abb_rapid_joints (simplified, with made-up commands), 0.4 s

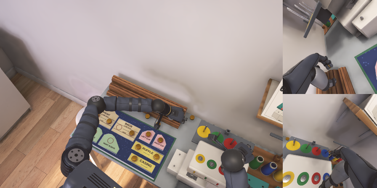R joints 92 34 -62 95 -118 99 -128, 599 -146 1108, 0 0 -100, 100 0 0, 96, tips 15 -12 123, 21 106 124, 4 106 125, -13 107 122, -28 104 102. L joints 68 47 -76 89 66 -46 -16, 647 211 843, 28 19 -94, -59 81 -2, 36, tips 15 -22 124, 24 -72 125, 7 -72 125, -10 -41 66, -21 -38 59. Torso joints 631. Camera 115 -188 2085, 32 45 -83, 80 -60 -2
T_ROB_R: MoveAbsJ [92.0,33.6,-61.7,95.0,-118.2,98.6,-128.1], v10, fine, tool0;
T_ROB_R: g_MoveTo 96.0;
T_ROB_R: Set_thumb [15.0,-12.0,123.1];
T_ROB_R: Set_index [21.1,105.6,124.2];
T_ROB_R: Set_middle [4.0,106.3,125.3];
T_ROB_R: Set_ring [-12.5,106.7,121.6];
T_ROB_R: Set_little [-28.1,104.3,102.2];
T_ROB_L: MoveAbsJ [68.5,47.1,-76.1,89.0,66.1,-46.3,-15.8], v10, fine, tool0;
T_ROB_L: g_MoveTo 35.6;
T_ROB_L: Set_thumb [14.7,-21.6,124.1];
T_ROB_L: Set_index [23.8,-72.0,125.3];
T_ROB_L: Set_middle [6.5,-72.3,125.3];
T_ROB_L: Set_ring [-9.8,-40.5,66.2];
T_ROB_L: Set_little [-21.4,-38.5,59.2];
Set_torso [631.2];

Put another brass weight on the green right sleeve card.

T_ROB_R: MoveAbsJ [91.9,33.6,-61.8,95.0,-118.3,98.5,-128.0], v10, fine, tool0;
T_ROB_L: MoveAbsJ [71.0,28.7,-76.9,63.1,61.2,-45.0,-12.0], v300, fine, tool0;
T_ROB_L: g_MoveTo 35.3;
T_ROB_L: Set_thumb [14.9,-21.6,124.2];
T_ROB_L: Set_index [23.8,-72.1,125.3];
T_ROB_L: Set_middle [6.5,-71.9,125.3];
T_ROB_L: Set_ring [-9.9,-40.4,65.5];
T_ROB_L: Set_little [-21.1,-38.5,59.2];
Set_torso [632.4];
